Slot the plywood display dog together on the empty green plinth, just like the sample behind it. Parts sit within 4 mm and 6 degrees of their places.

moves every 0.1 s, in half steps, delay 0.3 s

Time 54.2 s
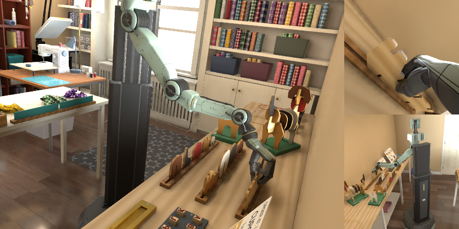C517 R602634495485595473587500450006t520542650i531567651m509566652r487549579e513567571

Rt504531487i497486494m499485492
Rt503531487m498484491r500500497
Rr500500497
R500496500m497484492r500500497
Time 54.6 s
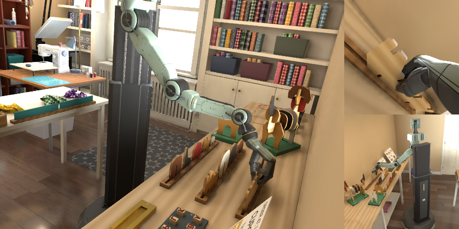C517 R602635495485595473587500450003t520544649i531566650m509566651r487549577e513568571

R499474502i497486494r500501497
R501450508r500501497
R502440535
R506440566r500501497
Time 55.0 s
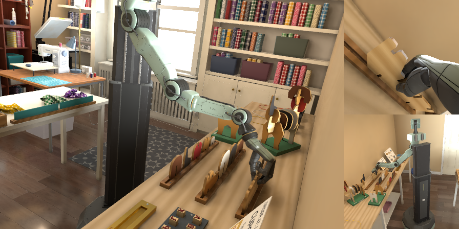C517 R602634495485595473587500450003t519544649i531566650m507566651r487549573e513568571

R507446587
R509450594
R508456596r500501498
R508456596
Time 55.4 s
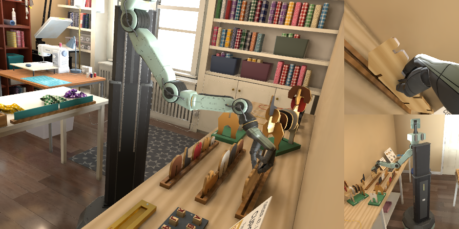C517 R603621505485595473587499450003t519544649i530566650m506565651r487550570e510574579

R508456596
R509454597
R508456599
R509456597
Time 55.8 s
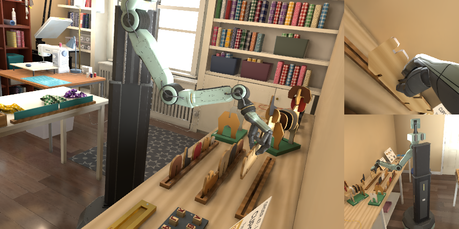C517 R604612526485595472587499451003t519544649i530566650m506565651r487551567e509578589

R509458597
R509460600
R508462602
R508464602
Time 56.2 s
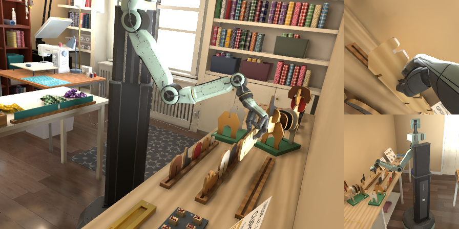C517 R606602547485595472587499450003t519544649i530566650m506565651r487551567e510580597

R510468603
R510470603
R510472603
R507476603
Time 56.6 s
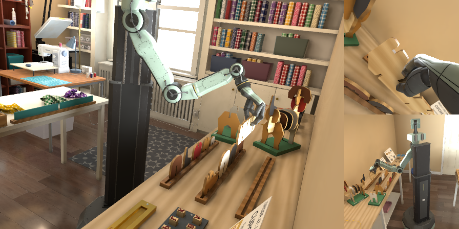C517 R607595569485595473587499450003t519544649i530566650m506565651r487551567e513579607

R507480603
R510482603
R508484604
R508490604
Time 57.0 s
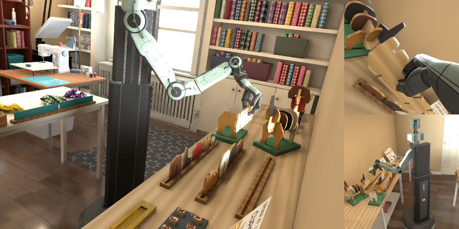C517 R609589591485595472587499450003t519544649i530566650m506565651r487551567e516577617

R508492604
R507492603
R507492603
R508494604
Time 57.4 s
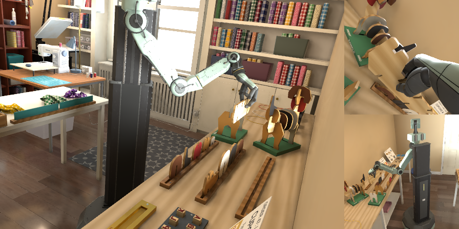C517 R611587614485595473587499450003t519544649i530566650m506565651r487551567e519573628

R508494604t503530488i497485494
R507494603
R508494599
R507498590
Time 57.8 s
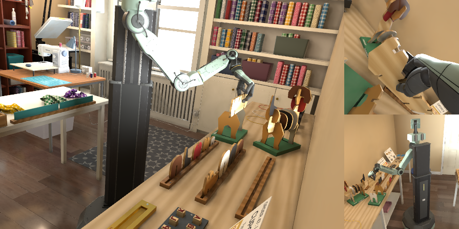C517 R613586638485595472587500450003t519544649i530566650m506565651r487551567e521567640

R504508565
R501516537
R500512513
hold
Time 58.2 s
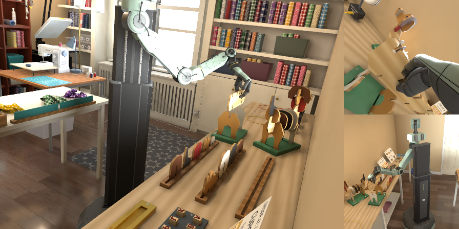C517 R614585658484595472587500450003t519544649i530566650m506565651r487551567e524561650

hold
hold
R502504501500496500500
R502508501498494499500
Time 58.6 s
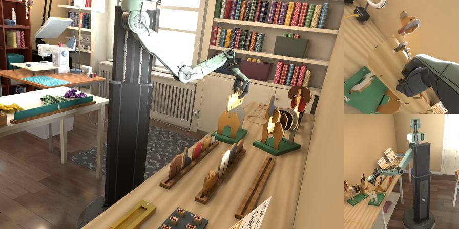C517 R614587661485595473587500450003t519544649i530566650m506565651r487551567e523561650

R500506500498496499500
R500506500498496499500
R500510500
R500516500
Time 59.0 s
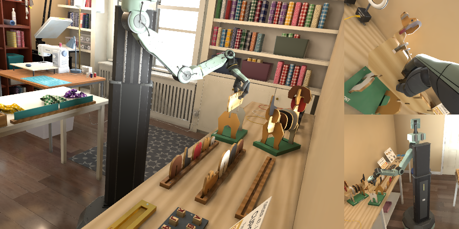C517 R615589661486595472588499453003t519544649i530566650m506565651r487551567e522562650

R500520500
R500522500
R500524500
R498526499
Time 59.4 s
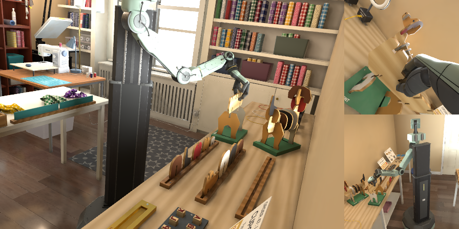C517 R615592661487595471589498454003t519544649i530566650m506565651r487551567e521563649

R498516499
R500504500t502530488i497484493
hold
hold
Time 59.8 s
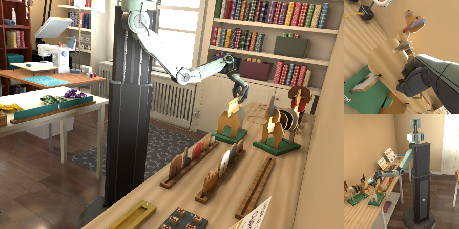C517 R615598661486595471589499454003t519544649i530566650m506565651r487551567e520564649

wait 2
R497500500
R497502500497502500500
R499508502
R499514502
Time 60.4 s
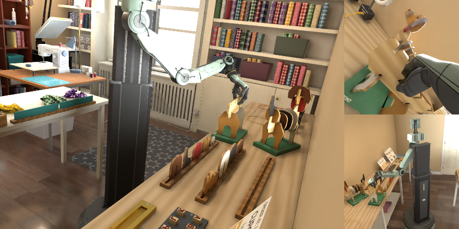C517 R615598661487595471589498454003t518544649i529566650m506565651r487551567e520564649

R499518502
R500520500
R500522500
R498524499
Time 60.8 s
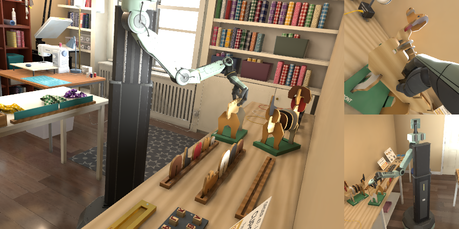C517 R615601662486594470588498453003t518544649i529566650m506565651r487551567e520565649

R498524499
R500522500
R500512500
hold
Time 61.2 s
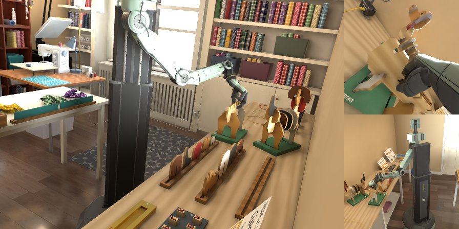C517 R615606661486594470588498453003t518544649i529566650m506565651r487551567e519566649

hold
Rt501523491i499488495m501487493
R497502500t500508498i500496499m501496498
R497500500t500499500i500501500m499500500
R497498500m499501500
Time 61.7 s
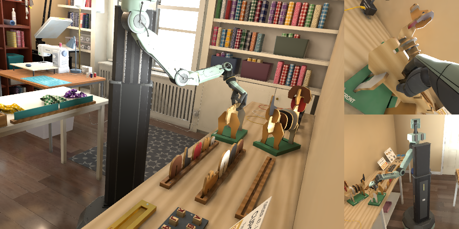C517 R615607662486594470588498453003t518544649i529566650m506565651r487551567e519566649

Ri499501500m499501500
R499500502t500500499i499501500
Rt500498500i499503500m499503500
Rt500494499i500507499m500508499r500499504
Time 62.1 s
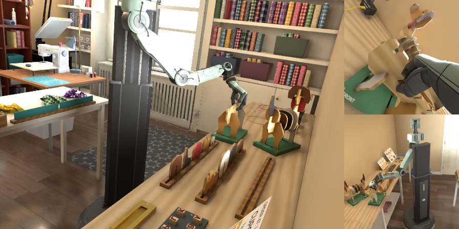C517 R614607662486594470588498453007t518541649i530568650m506567651r487551567e519566648

Rt501491500i501510500m501512499r500499506
Rt501497500i502505500m502505499r500499506
R500484500t501501500i501500500m502500500r500499507
R500460500t501500500i501501500m501501500r500499506
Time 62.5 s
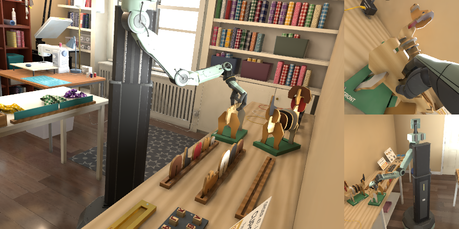C517 R614607662486594470588498453018t518537649i529574650m506574650r487550570e519566649

R498438493t500497500i500504500m500504500r500498505
R493426484t500496500m500505500r500499503
R483436458
R472464429499500502500
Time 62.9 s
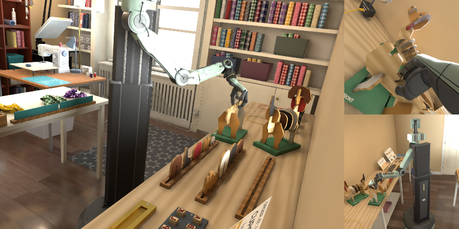C517 R614600661486594470588498453023t519535649i531577650m508578650r487549578e520565649

R464490407497502503500
R464498402495502503500
R464502402
R462502403497500503500
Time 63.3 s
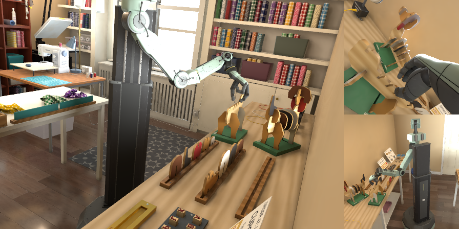C517 R609590648486594470588498453028t519533649i530580650m508580650r487548579e517570642

R462502403496502505500
R462502403495502503500
R461504405
R458504405496500502500
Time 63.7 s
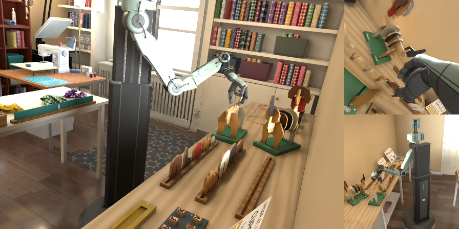C517 R601590626484593468588499453028t519533649i530580650m508580650r487548579e510579632

R457504406495502503500
R456506408
R453510408496500502500
R451512411496500502500
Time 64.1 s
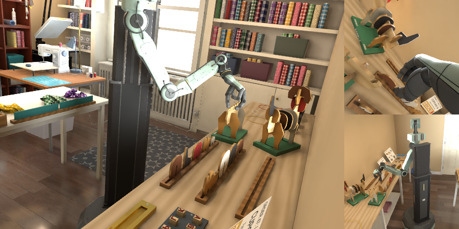C517 R592591605483592466588499452028t519533649i530580650m508580650r487548579e503585622

R447512413497502503500
R445514415496502505500
R442516415
R441518417496500502500
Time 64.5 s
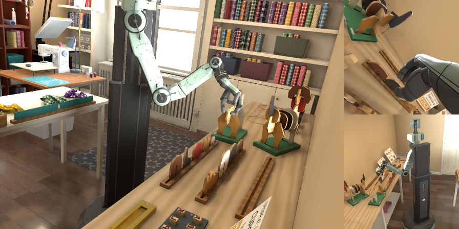C517 R581594585481592464588499452028t519533649i530580650m508580650r487548579e493590614

R439520420496500502500
R436522423496502502500
R435522425496502502500
R434524426496502502500
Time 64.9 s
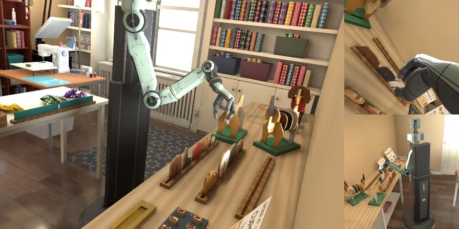C517 R568598566480590462588500452028t519533649i530580650m508580650r487548579e482594609

R432526428496500502500
R431526429496500502500
R431526429496502502500
R431526429496502502500
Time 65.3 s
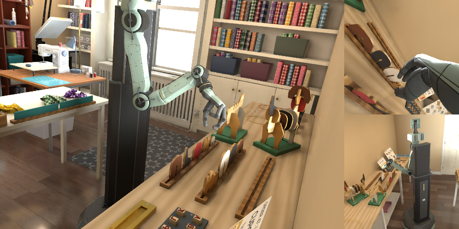C517 R553603549478589461587500451028t519533649i530580650m508580650r487548579e469596607

R431526429495500503500
R431526429
R431526432496502502500
R435528435496502502500
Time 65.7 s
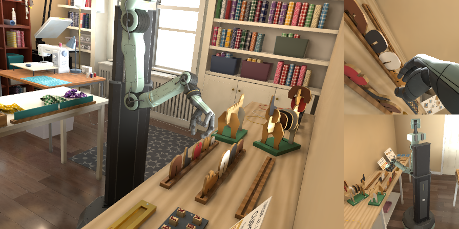C517 R538609533477588459587500451028t519533649i530580650m508580650r487548579e460597609

R452530451
R473532473
R490526490499500502500
hold
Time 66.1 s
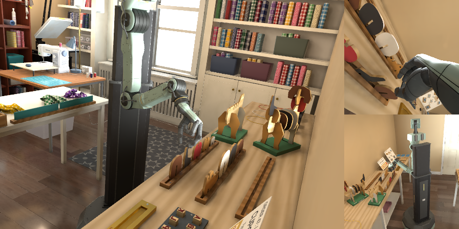C517 R525615520476587457587500450028t519533649i530580650m508580650r487548579e455598612

R500502500
hold
Rt500501500m500499500
R500512500t500505500i500496500m500496500
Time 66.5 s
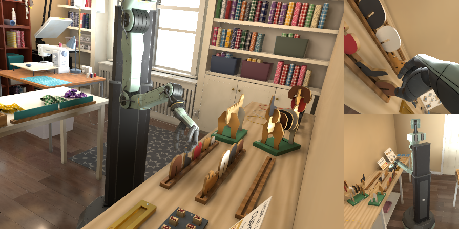C517 R523618518475587457587500450028t519533649i530580650m508580650r487548579e454598612

R500530500t500506500i500495500m500495500
R500544500i500495500m500494500
R500548500t500504500i500495500m500494500
R501546498t500504500i500495500m500494500
R501540498t500504500i500495500m500494500
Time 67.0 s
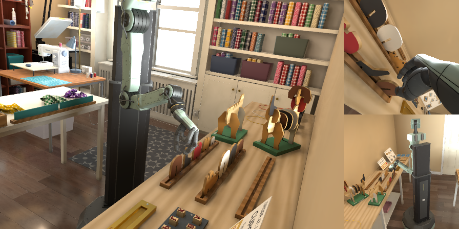C517 R523623518475587457587500450020t519537649i530576650m508576650r487548579e453598614

R500528500t500504500i500494500m500494500
Rt500504500i500494500m500494500
Rt500499500i500494500m500499500
Rt500502499i500499499m500498499
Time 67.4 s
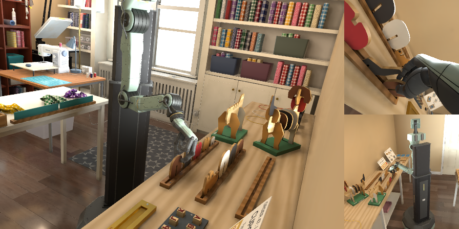C517 R523632518475587457587500450009t519542649i531570650m508569650r487548579e452598615

Rt501512496i499495498m500494497r500500499
Rt502523492i498492496m499490495r500500496
Rt503527490i498488496m499488494
Ri498488495r500500496
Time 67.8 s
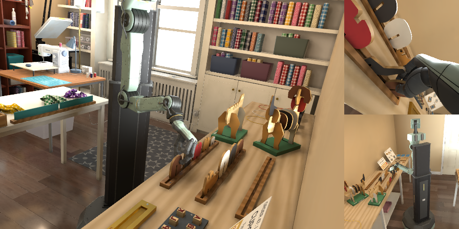C517 R523633518475587457587500450007t519541649i531566650m508567650r487548579e452598615

Rm499488494r500500497
R500484500r500500497
R500462500r500500497
R500438500r500501497
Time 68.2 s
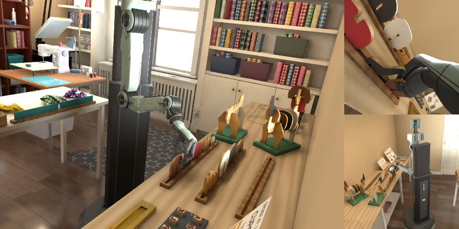C517 R523633518475587457587500450003t519544648i531566650m508566650r487549575e452598615

R500422500
R503414505500498500500r500501497
R511414512500496500500
R522418523500492500500
